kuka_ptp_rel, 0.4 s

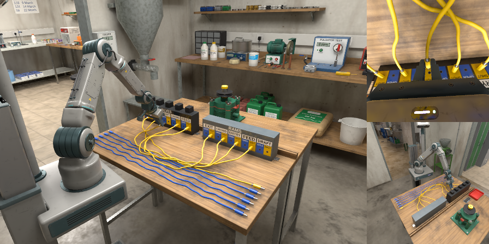R joints -39 39 -18 108 16 6 4, 613 227 56, 49 8 -87, -14 99 1, 12. Torso joints 492. Base. Camera -186 -860 664, 61 68 -41, 73 -68 -4

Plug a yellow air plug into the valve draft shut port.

PTP_REL {A1 -0.15, A2 0.54, A3 -0.29, A4 -0.65, A5 0.11, A6 0.36, A7 0.19}
GRIP(0.0)
